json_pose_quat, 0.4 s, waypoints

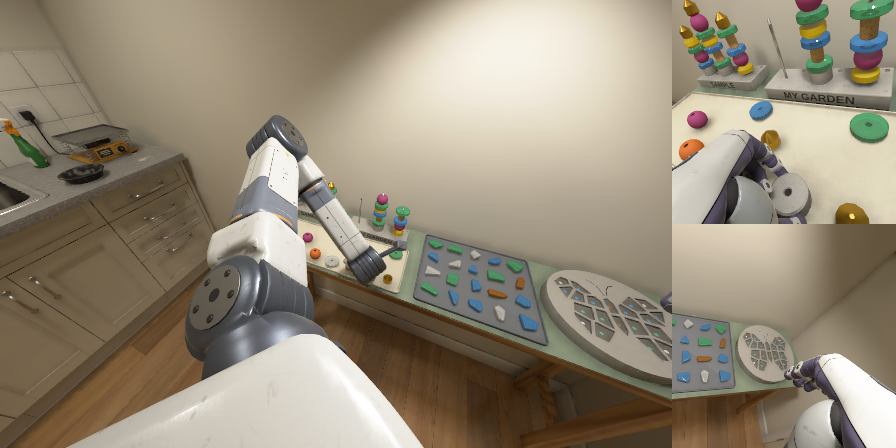R 477 31 424, 0 0 -100, 100 0 0, 96, tips 15 -12 123, 21 106 124, 4 106 125, -13 107 122, -28 104 102. L 393 439 26, 32 -3 -95, -11 -99 0, 24, tips 15 -19 124, 15 -72 125, 6 -43 73, -10 -40 65, -21 -39 59. Base. Head 63 40. Camera 89 76 609, 35 68 -64, 89 -46 0
{"right": {"position": [0.477, 0.031, 0.424], "rotation": [0.000, -0.707, -0.707, 0.000], "gripper": 0.096, "thumb": [0.015, -0.012, 0.123], "index": [0.021, 0.106, 0.124], "middle": [0.004, 0.106, 0.125], "ring": [-0.013, 0.107, 0.122], "little": [-0.028, 0.104, 0.102]}, "left": {"position": [0.393, 0.439, 0.026], "rotation": [0.007, 0.985, -0.053, 0.163], "gripper": 0.024, "thumb": [0.015, -0.019, 0.124], "index": [0.015, -0.072, 0.125], "middle": [0.006, -0.043, 0.073], "ring": [-0.010, -0.040, 0.065], "little": [-0.021, -0.039, 0.059]}, "base": [0.000, 0.000, 0.000], "head": [1.094, 0.694]}

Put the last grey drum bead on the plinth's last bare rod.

{"right": {"position": [0.477, 0.031, 0.423]}, "left": {"position": [0.395, 0.443, 0.043], "gripper": 0.008, "thumb": [0.016, -0.032, 0.122], "index": [0.017, -0.060, 0.123], "middle": [0.006, -0.043, 0.069], "ring": [-0.010, -0.040, 0.061], "little": [-0.020, -0.039, 0.055]}, "head": [1.092, 0.693]}
